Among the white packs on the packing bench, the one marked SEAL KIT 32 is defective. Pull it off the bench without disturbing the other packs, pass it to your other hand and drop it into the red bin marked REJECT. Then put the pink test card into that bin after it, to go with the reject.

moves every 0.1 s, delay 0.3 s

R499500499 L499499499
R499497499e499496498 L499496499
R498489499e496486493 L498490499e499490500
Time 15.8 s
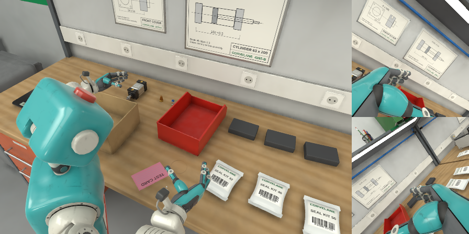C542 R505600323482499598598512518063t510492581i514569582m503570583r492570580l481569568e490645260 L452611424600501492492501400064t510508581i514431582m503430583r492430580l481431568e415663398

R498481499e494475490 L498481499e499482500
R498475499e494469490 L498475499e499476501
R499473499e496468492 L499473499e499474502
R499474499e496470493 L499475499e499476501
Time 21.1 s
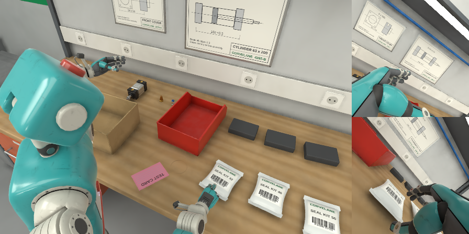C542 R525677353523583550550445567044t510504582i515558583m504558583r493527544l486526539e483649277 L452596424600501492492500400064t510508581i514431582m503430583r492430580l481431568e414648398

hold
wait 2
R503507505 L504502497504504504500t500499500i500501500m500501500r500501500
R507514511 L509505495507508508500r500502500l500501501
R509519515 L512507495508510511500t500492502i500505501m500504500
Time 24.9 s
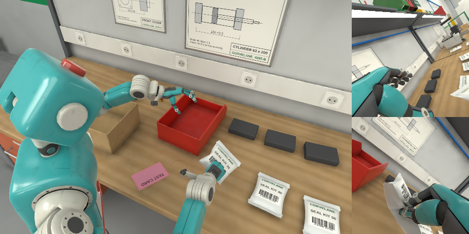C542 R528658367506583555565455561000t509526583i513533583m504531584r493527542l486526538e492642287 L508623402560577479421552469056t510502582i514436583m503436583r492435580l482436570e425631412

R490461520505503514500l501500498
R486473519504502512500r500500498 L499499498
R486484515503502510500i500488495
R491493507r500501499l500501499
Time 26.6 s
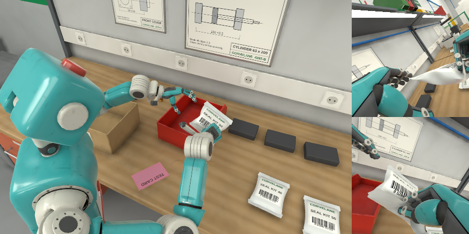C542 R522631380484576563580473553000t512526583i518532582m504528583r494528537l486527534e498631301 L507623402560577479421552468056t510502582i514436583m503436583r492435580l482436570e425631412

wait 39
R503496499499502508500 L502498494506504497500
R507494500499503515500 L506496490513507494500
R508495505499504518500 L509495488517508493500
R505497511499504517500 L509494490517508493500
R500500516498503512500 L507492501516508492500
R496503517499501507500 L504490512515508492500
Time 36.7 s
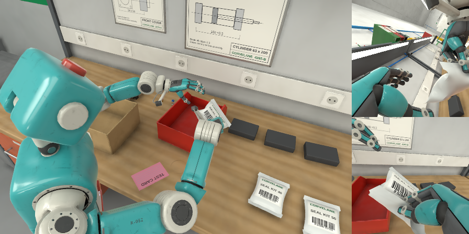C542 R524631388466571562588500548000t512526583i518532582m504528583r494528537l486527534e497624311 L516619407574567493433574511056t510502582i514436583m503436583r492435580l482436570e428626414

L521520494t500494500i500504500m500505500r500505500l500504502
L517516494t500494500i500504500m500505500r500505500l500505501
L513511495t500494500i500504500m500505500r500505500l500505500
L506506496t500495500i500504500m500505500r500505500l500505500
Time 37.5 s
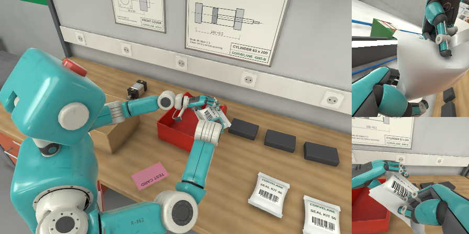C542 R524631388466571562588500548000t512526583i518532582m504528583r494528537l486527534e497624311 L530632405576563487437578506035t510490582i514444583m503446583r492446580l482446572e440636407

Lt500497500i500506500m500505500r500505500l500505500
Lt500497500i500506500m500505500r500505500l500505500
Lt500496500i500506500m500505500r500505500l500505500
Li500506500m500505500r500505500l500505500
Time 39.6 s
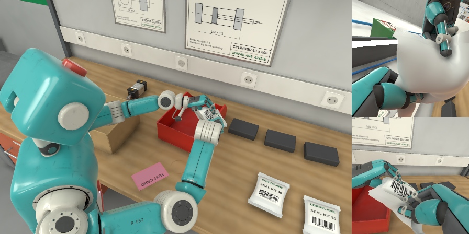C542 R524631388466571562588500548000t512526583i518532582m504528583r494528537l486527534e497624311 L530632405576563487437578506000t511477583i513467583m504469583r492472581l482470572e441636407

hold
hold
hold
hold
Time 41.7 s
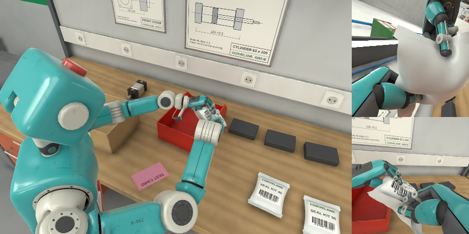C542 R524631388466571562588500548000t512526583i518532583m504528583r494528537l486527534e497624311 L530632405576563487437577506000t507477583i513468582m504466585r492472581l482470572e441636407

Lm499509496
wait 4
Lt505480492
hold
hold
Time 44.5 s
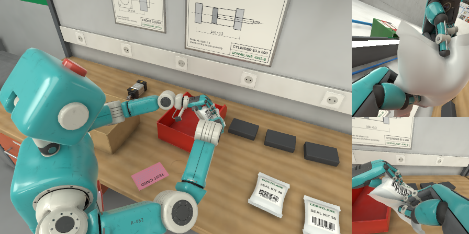C542 R524631388466571562588500548005t511523583i517539584m506538584r494527539l486527535e497624311 L530632405576563487437578506000t505477583i513470582m506465586r492471581l483470572e441636407

R507487475t500497500i499503500m499502500
R509486465t500493500i499507500m500507500l500500501 L498498498
R510491457t500487500i500513500m500513500 L495496506504499502500
R509496454t500495499i500504499m500505499 L491493517508498505500
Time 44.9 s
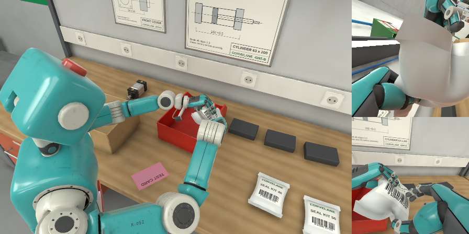C542 R526628385466571562588500548033t510509582i516552583m504553583r494527543l486526539e498623310 L530632405576563487437578506000t505477583i513470582m506465586r492471581l483470572e441636407

R507498461t500491499i500508499m500509500 L488491528511497508500
R505497471m500507500 L486491535513497509500
R502498484 L485493537515497509500
L486497537516497510500
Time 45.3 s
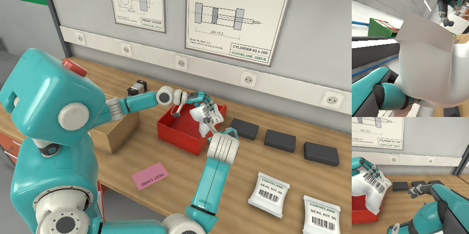C542 R531625368466571562588500548054t510499582i516562583m504563583r494527543l486526539e501624297 L528631410573567493433574511000t505477583i513470582m506465586r492471581l483470572e439634409

R499500498 L486501536515497510500
L486505535515498510500
L487512533515498510500
L488519531515498511500
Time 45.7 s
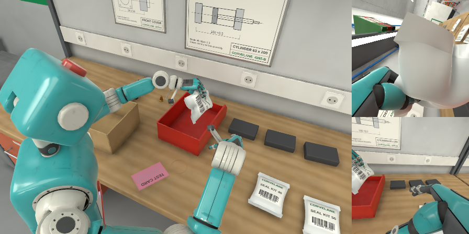C542 R532624363466571562588500548063t510492581i516569582m504570583r494527543l486526539e502624291 L522629429562578513422558523000t505477583i513471581m506465586r492471581l483470572e438626413

L489529527515499511500
L491537522514499510500
L493542515511499508500
L495541508507500506500t506481493l499499500
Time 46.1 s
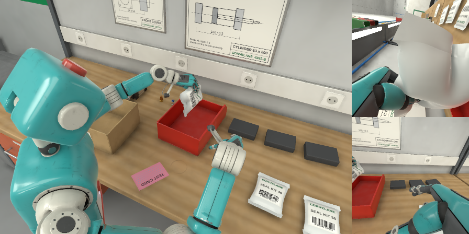C542 R532624363466571562588500548063t510492581i516569582m504570583r494527543l486526539e501624291 L517636442551581529415542531000t505477583i513471581m506465586r492471581l483470572e439624413

L496535503t505492498i501497501m497501498r498491502l496492502
L497527499501500501500t505514502i502476504m497485501r497474503l494476501
L498514498t505530499i501466502m499468498r499464500l500465496
L498504497t503531498i500467498m499471498l502472494
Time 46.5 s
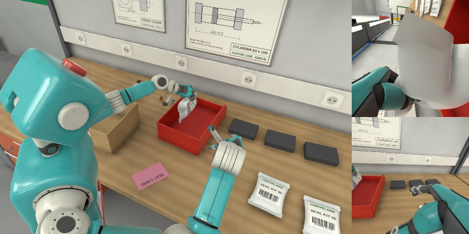C542 R532624363466571562588500548063t510492581i516569582m504570583r494527543l486526539e501624291 L515653448542582540411528535000t505477583i513471581m506465586r491471581l482470572e441628411

Lm499482497r502483497l503486495
Lm499492498r502492498l502493497
L498498498
Lm500498499
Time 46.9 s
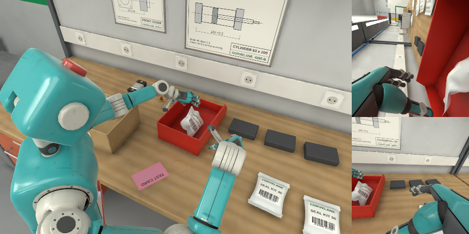C542 R532624363466571562588500548063t510492581i516569582m504570583r494527543l486526539e501624291 L515659448542582540411528535058t510503583i514436583m503435584r490436582l480435570e443630409

hold
hold
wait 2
L498488495502504504500
L497477492504509508500
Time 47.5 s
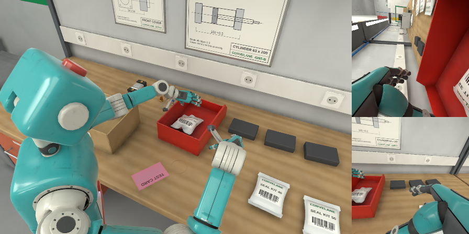C542 R532624363466571562588500548063t510492581i516569582m504570583r494527543l486526539e501624291 L515659449541582540411528535064t510508581i514431582m502430583r491430581l481431568e443630409

L493474487506513510500
L490479480506514511500
L486486472506515510500
L483492466505516509500t500499500m500501500r500501500
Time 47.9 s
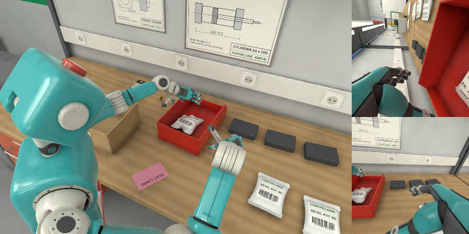C542 R532624363466571562588500548063t510492581i516569582m504570583r494527543l486526539e502624291 L514653447539583540412520544064t510508581i514431582m502430583r491430581l481431568e443628410

L478499460504517509500
L476505455503518508500t499499501i500501501m500502500r500502500l500501501e476496505
L474510452503518507500e475492505
L473514451502517506500t500498501i500502501m500502500l500502501e477493503
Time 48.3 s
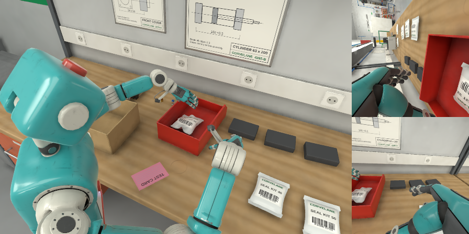C542 R532624363466571562588500548063t510492581i516569582m504570583r494527543l486526539e501624291 L507648433535586538425502566064t510507581i514431582m502431583r492431581l481431568e434624414

L472517451500517505500
L472518452499517504500t500498500i500502500m500502500r500501500
L472519453498516504500t500494501i500502500
L472520454497516504500t500499500r500502500l500501501
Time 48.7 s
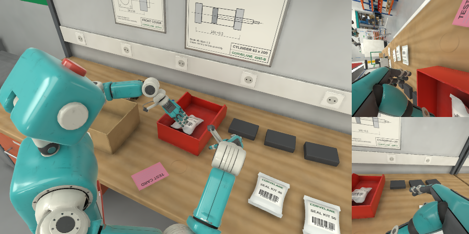C542 R532624363466571562588500548063t510492581i516569582m504570583r494527543l486526539e501624291 L498653416536587533441494580064t510506582i514432583m502433583r492432581l481433569e425621415

L472522455496516505500m500501500
L472523456495517505500t500499500i500501500
L472524457494517505500t500500499
L473524459493517505500t500500499
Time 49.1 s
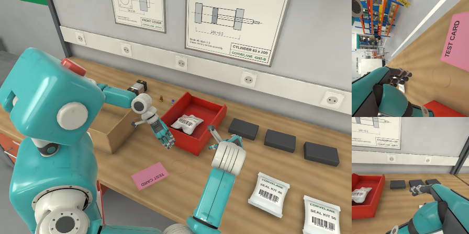C542 R532624363466571562588500548063t510492581i516569582m504570583r494527543l486526539e501624291 L486663394536591520465494593059t510503582i514434583m502434583r492434581l481434569e418619415

L475523464492517506500t500501500
L478523469491516507500
L482522474490516507500
L486521479490514507500
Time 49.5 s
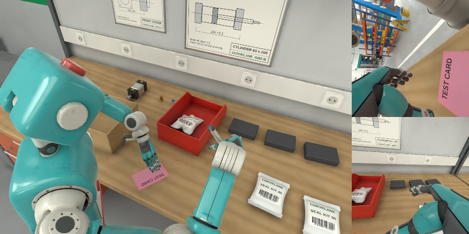C542 R532624363466571562588500548063t510492581i516569582m504570583r494527543l486526539e501624291 L476672379533594504486500599058t510503582i514436583m502435583r492434581l481435569e418622415

L489521485494510505500
L492520490497505503500
L495512494
L498504497
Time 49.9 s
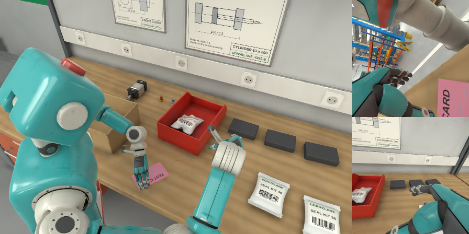C542 R532624363466571562588500548063t510492581i516569582m504570583r494527543l486526539e501624292 L469681369523596485506514599058t510503582i514436583m502435583r492434581l481435569e419631412

hold
hold
hold
hold
L500499500
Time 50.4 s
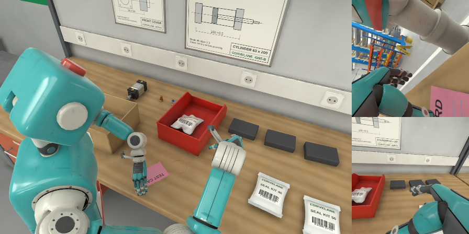C542 R532624363466571562588500548063t510492581i516569582m504570583r494527543l486526539e501624292 L468686367521596483509516598058t510503582i514436583m502435583r492434581l481435569e420635410

hold
L500500500
hold
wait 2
L499500499t500501500i500499500m500499500l500499500
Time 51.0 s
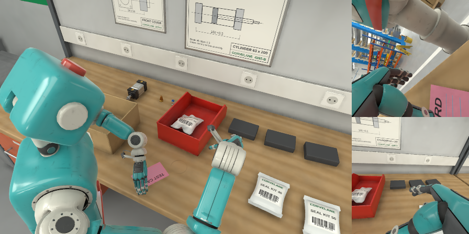C542 R532624363466571562588500548063t510492581i516569582m504570583r494527543l486526539e501624292 L468686368521596483509516598058t510503582i514436583m502435583r492434581l481435569e420635410

L499502501
L499503501
L499503501
L499504501
L499504502
L499504501
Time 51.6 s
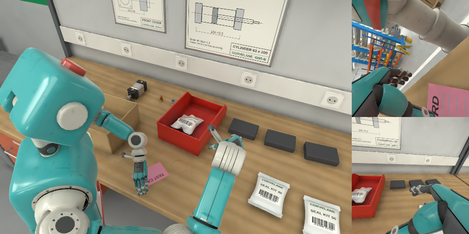C542 R532624363466571562588500548063t510492581i516569582m504570583r494527543l486526539e501624292 L468687368521596483509516598060t510504582i514434583m502434583r492434581l481435569e420635409

L499504500
L499505499
L499505499
L499499499
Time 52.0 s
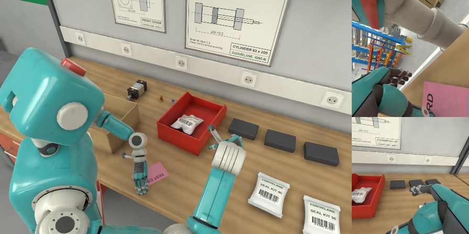C542 R532624363466571562588500548063t510492581i516569582m504570583r494527543l486526539e501624292 L468689369521596483509516598060t510504582i514434583m502434583r492434581l481435569e420636409

hold
L500499499
hold
hold
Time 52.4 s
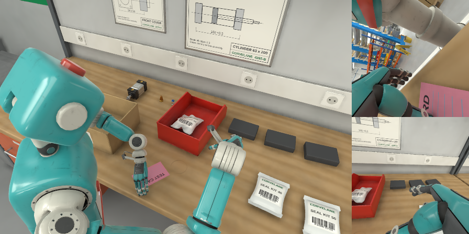C542 R532624362466571562588500548063t510492581i516569582m504570583r494527543l486526539e501624292 L468690369521596483509515598061t508505582i514434583m502434583r492434581l481435569e420637409

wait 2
L501500496
L504501492
L507501487
L510501484t501497500
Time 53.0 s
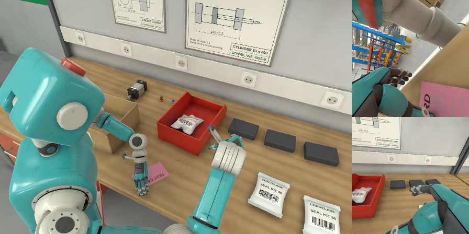C542 R532624363466571562588500548063t510492581i516569582m504570583r494527543l486526539e501624292 L468690369521596483509516598061t510504582i514434583m502434583r492434581l481435569e420637409

L512501481503500499500
L513503478506500499500t501495501
L514504475510500499500t501494501
L514505474513500499500
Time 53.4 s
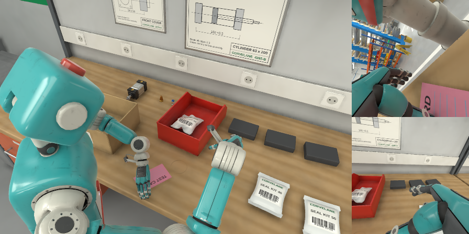C542 R532624363466571562588500548063t510492581i516569582m504570583r494527543l486526539e501624292 L471690365521596483509515598064t509507581i514434583m502434583r492434581l481435569e423639407

L515505474515500498500t501494502
L515505474516500498500t501494502
L515505475515500498500
L513504477514500498500t501494501
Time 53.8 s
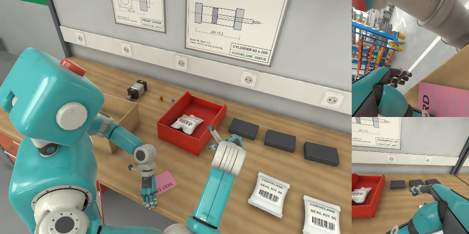C542 R532624363466571562588500548063t510492581i516569582m504570583r494527543l486526539e501624292 L477691357522597497509501600062t510506581i514434583m502434583r492434581l481435569e430645402

L511504481513500498500
L510503484511500499500
L508502487508500499500
L505502490506500499500
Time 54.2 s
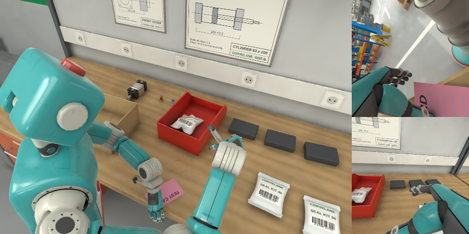C542 R532624362466571562588500548063t510492581i516569582m504570583r494527543l486526539e501624292 L484693348524595518509479597060t510504582i514434583m502434583r492434581l481435569e440651393

L502501495
hold
Lt501497501
hold
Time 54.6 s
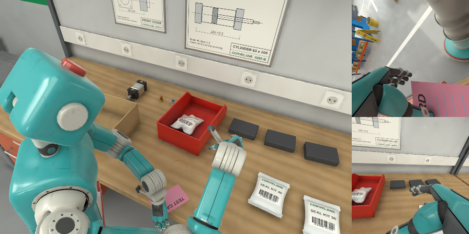C542 R532624362466571562588500548063t510492581i516569582m504570583r494527543l486526539e501624292 L488694342526592531508466594059t510503582i514434583m502434583r492434581l481435569e446653386

hold
L499501501508500500500m500501500
L498502502515500499500t500497500i500502500r500502500l500502501
L498502503519500498500t500495501i500503501m500502501
L498503504519500498500t500491501i499506501m500503500r500505500l500503501
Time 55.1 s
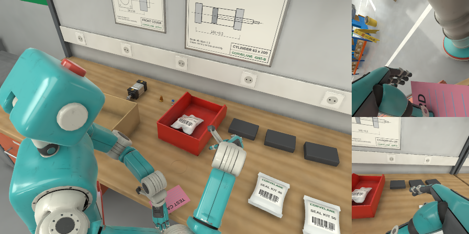C542 R532624362466571562588500548063t510492581i516569582m504570583r494527543l486526539e501624292 L488694342526591533508464593059t510503583i514434583m502434583r492434581l481435569e447653386

L498503504519500498500t500488501i499507501m500504500
L498502504519500498500t500495500i500503500m500502500r500504500l500502501
L499502504519500498500m500501500l500502501
L499502504519500498500t501498500i500500499m500501500r500502500
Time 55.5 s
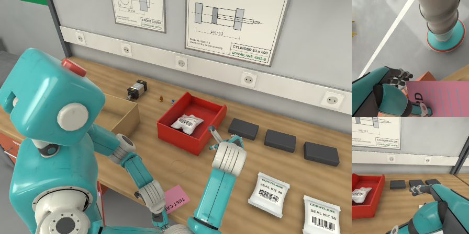C542 R532624362466571562588500548063t510492581i516569582m504570583r494527543l486526539e501624292 L487695344527579555507441580049t510497584i514439584m503437583r492438581l481438571e450653381

L497501502519500498500t501498500i500501500r500502500l501502501
L496500501518500498500t501497500i500502500m500502500
L497499500511500499500t500495499i500503500m500502500r500502500l500502500
L498497499t500505499i500500499m500504500r500504500l500503500
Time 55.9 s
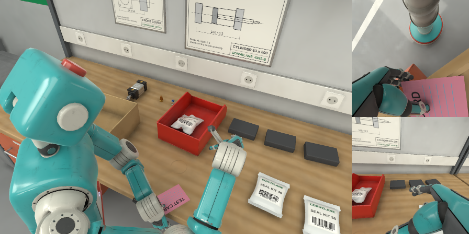C542 R532624362466571562588500548063t510492581i516569582m504570583r494527543l486526539e501624291 L487696346529560575505421561043t510493584i514442583m503439583r492441581l481440572e454653376

L497496499t500498499i500507499m500510500r500505500l500505500
L497496499t500498499i500504500m500506500r500507500l500507500
L497497499t500500499m500504500r500504500l500504500
L498497499t500496500i500505500m500505500r500506500l500505500
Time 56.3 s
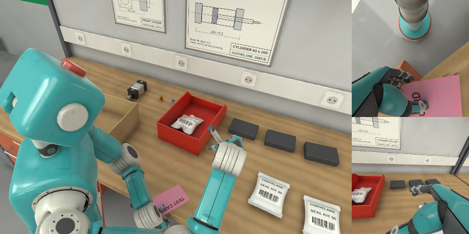C542 R532624362466571562588500548063t510492581i516569582m504570583r494527543l486526539e501624291 L487695346530549582505413550039t510492583i514444583m503442583r492445581l482443572e455653371

L498496499t500496500i500506500m500505500r500506500l500505500
L498496500i500506500m500506500r500506500l500505500
L497496500t500495500i500506500m500506500r500506500l500505500
L497496499t500496500i500506500m500506500r500506500l500505500
